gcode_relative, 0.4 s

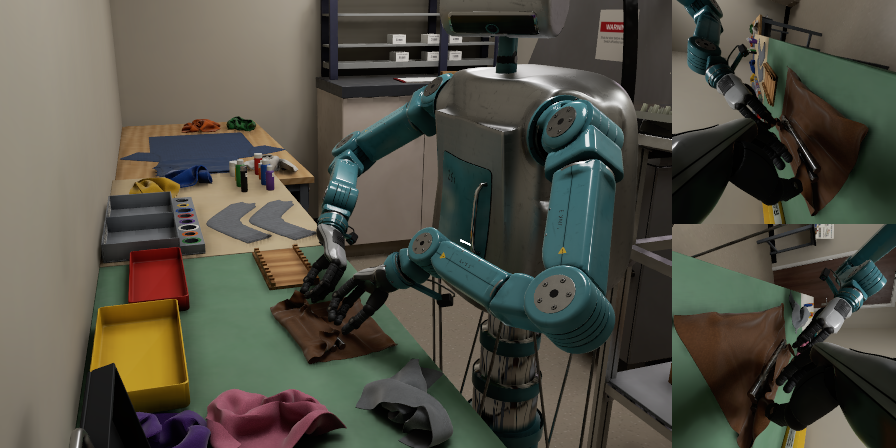R 419 -78 52, 65 12 -75, -14 99 4, 27, tips 15 26 124, 21 68 125, 4 68 125. L 396 74 52, 66 7 -75, -15 99 -3, 25, tips 15 -27 125, 21 -67 125, 4 -67 126. Base. Camera 712 1114 589, -27 -91 -31, -96 28 0

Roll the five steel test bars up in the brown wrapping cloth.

T1 G91 G1 X-20.2 Y-8.1 Z14.7 A-0.9 B8.5 C-1.9 S35.8
T1 M100 (thumb) -0.1 -2.7 0.0
T1 M100 (index) 0.0 3.0 0.0
T1 M100 (middle) 0.0 3.2 0.0
T2 G91 G1 X-17.2 Y2.7 Z14.0 A-1.5 B8.5 C-0.2 S35.0
T2 M100 (thumb) -0.1 3.1 -0.1
T2 M100 (index) 0.0 -3.6 0.1
T2 M100 (middle) 0.2 -4.4 0.1
